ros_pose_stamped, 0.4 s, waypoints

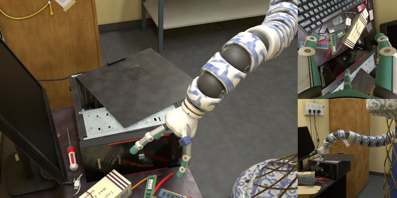R 418 638 226, 38 42 -82, 92 -17 34, 142, tips 0 -82 147, 71 41 147, -71 41 147. Camera 134 1188 938, 38 -66 -65, -87 -49 0
pose: {position: {x: 0.4176, y: 0.6382, z: 0.2257}, orientation: {x: -0.706, y: -0.643, z: -0.296, w: 0.028}}
gripper: {position: 0.1421}
thumb: {thumb_x: 0.0000, thumb_y: -0.0819, thumb_z: 0.1467}
index: {index_x: 0.0708, index_y: 0.0408, index_z: 0.1467}
middle: {middle_x: -0.0708, middle_y: 0.0408, middle_z: 0.1467}

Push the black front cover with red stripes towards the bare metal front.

pose: {position: {x: 0.4324, y: 0.6454, z: 0.1687}, orientation: {x: -0.833, y: -0.423, z: -0.356, w: 0.029}}
thumb: {thumb_x: 0.0000, thumb_y: -0.0818, thumb_z: 0.1467}
index: {index_x: 0.0707, index_y: 0.0407, index_z: 0.1468}
middle: {middle_x: -0.0707, middle_y: 0.0407, middle_z: 0.1468}
